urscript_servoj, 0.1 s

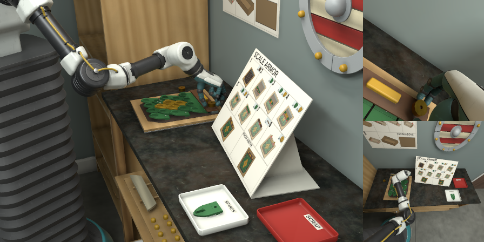R joints 6 38 86 19 -61 33, 465 -520 51, 0 0 -100, 86 -51 0, 29, tips 14 24 124, 24 69 126, 5 68 126, -9 41 56, -22 42 51. Torso joints 456. Base. Camera -688 -1567 748, 62 65 -44, 71 -71 -4
servoj([0.1116, 0.6695, 1.5028, 0.3337, -1.0679, 0.5714])
rq_move(177)
set_thumb([0.014, 0.024, 0.124])
set_index([0.024, 0.069, 0.126])
set_middle([0.005, 0.068, 0.126])
set_ring([-0.009, 0.041, 0.056])
set_little([-0.022, 0.042, 0.051])
set_torso([0.456])
set_base([0.000, 0.000, 0.0000])

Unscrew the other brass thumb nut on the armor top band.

servoj([0.2144, 0.5299, 1.4263, -0.0029, -1.2709, 0.9650])
rq_move(175)
set_thumb([0.014, 0.025, 0.124])
set_index([0.024, 0.070, 0.125])
set_middle([0.005, 0.070, 0.126])
set_ring([-0.009, 0.040, 0.060])
set_little([-0.022, 0.041, 0.054])
set_base([0.000, 0.000, 0.0002])
